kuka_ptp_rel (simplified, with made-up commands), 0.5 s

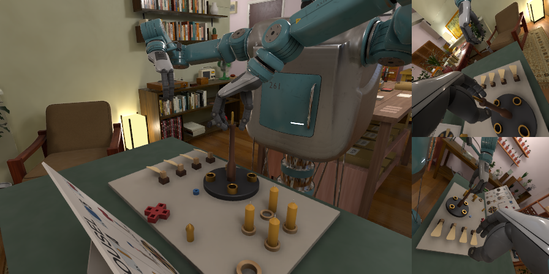R joints 59 73 -35 120 103 -76 -22, 407 -268 230, 0 0 -100, 42 91 0, 35, tips 15 22 124, 21 72 125, 4 72 125. L joints 125 27 -117 126 71 -38 54, 393 3 189, 0 1 -100, -54 84 1, 26, tips 15 -26 125, 24 -67 126, 6 -67 125. Torso joints 299. Base. Camera 842 393 382, -63 -69 -36, -74 68 -2

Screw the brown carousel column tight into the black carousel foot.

R: PTP_REL {A1 0.02, A2 -0.02, A3 0.01, A4 0.05, A5 -0.03, A6 -0.02, A7 0.07}
L: PTP_REL {A1 -4.81, A2 -13.14, A3 9.33, A4 1.12, A5 -4.73, A6 -40.18, A7 55.25}
L: GRIP(26.5)
